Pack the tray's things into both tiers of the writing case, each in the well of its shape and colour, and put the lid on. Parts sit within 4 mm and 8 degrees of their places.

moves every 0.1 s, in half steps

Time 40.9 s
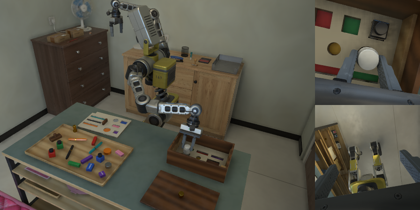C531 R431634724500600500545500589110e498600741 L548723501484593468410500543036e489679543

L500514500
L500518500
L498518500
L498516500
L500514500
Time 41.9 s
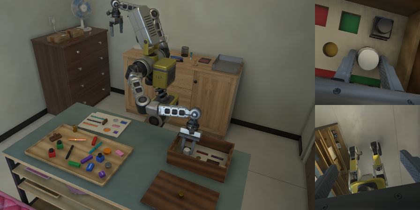C531 R431634724500600500545500589110e498600741 L548729501484593468410500543046e489681543

hold
hold
L500486500
L500472500
L500452500
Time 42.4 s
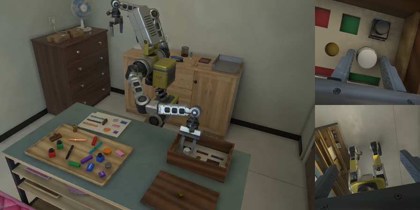C531 R431634724500600500545500589110e498600741 L548725501484593468410500543046e489680543

L494440499
L473430495
L446428491500498500500
L420446486502490500500
L405470484504482499496
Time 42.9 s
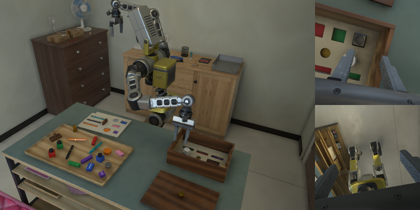C531 R431634724500600500545500589110e498600741 L535708499486594468408500539045e479674540

L405488484504474499500
L411496485506468499500
L420500488506466499500
L426500487506466499495
L430500489506466499500
